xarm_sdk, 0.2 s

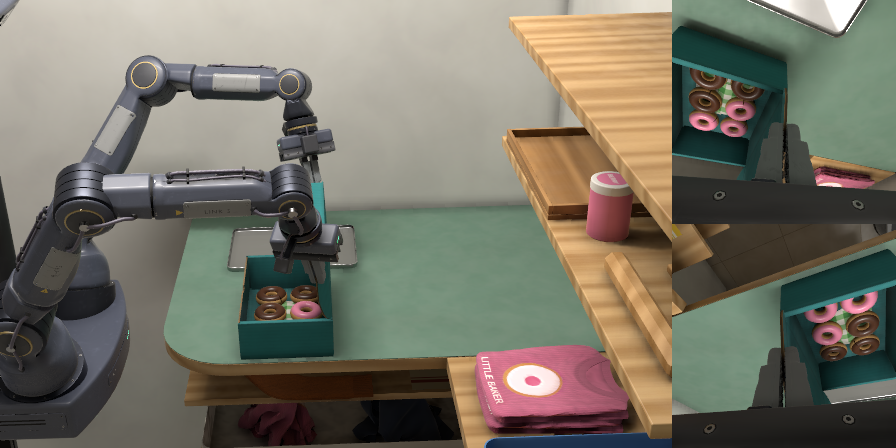R 584 -183 203, 16 40 -90, -96 29 -4, 2. L 580 182 203, 17 -41 -90, 95 30 4, 2. Base. Camera 605 -1617 1000, 1 90 -44, 100 -2 -2
right.set_servo_cartesian([583.7, -182.7, 203.1, -177.2, 25.7, -105.4])
right.set_gripper_position(17)
left.set_servo_cartesian([580.0, 182.0, 203.4, 177.2, 26.0, 106.5])
left.set_gripper_position(17)
base.move(0.0, 0.0, 0.0)

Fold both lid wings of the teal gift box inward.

right.set_servo_cartesian([572.7, -178.4, 202.4, -176.9, 26.1, -114.8])
right.set_gripper_position(2)
left.set_servo_cartesian([569.6, 177.1, 202.7, 177.1, 26.4, 115.9])
left.set_gripper_position(0)
base.move(0.1, -0.1, 0.0)
